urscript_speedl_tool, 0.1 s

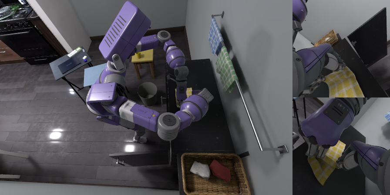R 204 873 473, 0 99 -11, 4 11 99, 0, tips 17 41 124, 25 49 125, 4 46 125, -13 47 122. L 103 873 472, -1 99 -12, 3 12 99, 0, tips 12 -43 125, 22 -46 124, 4 -51 126, -13 -47 122. Base. Camera 1750, -13 84 52, 99 15 0

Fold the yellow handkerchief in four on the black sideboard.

speedl(in_tool([-0.001, 0.043, -0.021, 0.12, -0.03, 0.00]), a=5) # right
rq_move(255) # right
set_thumb([0.000, 0.000, 0.000]) # right
set_index([0.000, 0.000, 0.000]) # right
set_middle([0.000, 0.000, 0.000]) # right
set_ring([0.000, 0.000, 0.000]) # right
speedl(in_tool([0.004, 0.032, -0.021, 0.11, -0.04, 0.08]), a=5) # left
rq_move(255) # left
set_thumb([0.000, 0.000, 0.000]) # left
set_index([0.000, 0.000, 0.000]) # left
set_middle([0.000, 0.000, 0.000]) # left
set_ring([0.000, 0.000, 0.000]) # left
set_base([0.000, 0.000, 0.00])
